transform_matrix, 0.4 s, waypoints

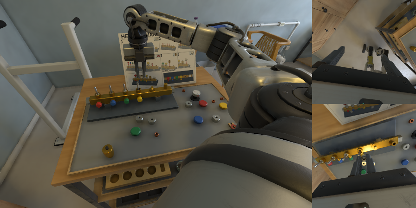R 486 -380 973, 0 0 -100, -60 -80 0, 15. L 364 275 1073, 0 0 -100, 0 -100 0, 110. Base. Head -47 43. Camera 97 -60 1270, 50 -53 -69, -73 -69 0
right matrix: 0.798 -0.603 0.000 0.486 -0.603 -0.798 0.000 -0.380 0.001 0.000 -1.000 0.973; gripper: 0.015
left matrix: 1.000 0.001 0.001 0.364 0.001 -1.000 0.000 0.275 0.001 0.000 -1.000 1.073; gripper: 0.110
base: 0.000 0.000 0.000
head: -0.815 0.756

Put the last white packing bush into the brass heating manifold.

right matrix: 0.819 -0.573 -0.001 0.495 -0.573 -0.819 0.000 -0.363 -0.001 0.001 -1.000 0.964; gripper: 0.012
left matrix: 1.000 0.001 0.001 0.364 0.001 -1.000 -0.001 0.275 0.001 0.001 -1.000 1.073
